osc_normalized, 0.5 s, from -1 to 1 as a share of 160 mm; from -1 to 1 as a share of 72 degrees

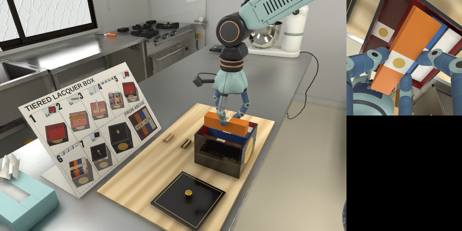R 400 -67 177, 0 1 -100, -20 -98 -1, 36, tips 0 -30 146, 19 14 145, -19 14 145. Base. Camera 317 577 553, 32 -80 -50, -94 -35 -4

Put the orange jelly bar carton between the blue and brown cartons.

[0.002, -0.005, -0.178, -0.004, -0.005, -0.007, 0.71, 0.000, 0.000, 0.000, 0.000, 0.000, 0.000, 0.000, 0.000, 0.000, 0.000, 0.000, 0.000]
